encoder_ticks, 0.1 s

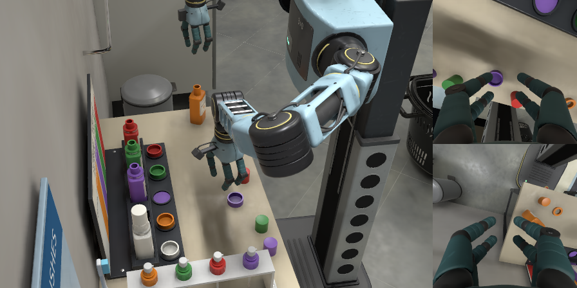R joints 112 86 -110 136 92 -90 -59, 336 -294 1000, 0 0 -100, -32 95 0, 28, tips 19 -22 131, 19 22 131, -19 22 131, -19 -22 131. L joints 99 51 -123 135 -106 67 19, 313 156 881, 1 0 -100, 38 -93 1, 38, tips 18 27 131, 19 -27 131, -19 -27 131, -19 27 131. Torso joints 722. Base. Camera 460 1059 1789, -10 -75 -66, -99 13 0
3319,3027,800,3598,3098,1022,1382,28,19,-22,131,19,22,131,-19,22,131,-19,-22,131,3172,2624,647,3587,841,2815,2259,38,18,27,131,19,-27,131,-19,-27,131,-19,27,131,722,0,0,2048

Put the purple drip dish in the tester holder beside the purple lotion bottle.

3318,3026,799,3596,3096,1023,1382,28,19,-22,131,19,22,132,-19,22,131,-19,-22,132,3124,2667,613,3614,758,2807,2387,38,18,27,131,19,-27,131,-19,-27,131,-19,27,131,722,0,0,2048
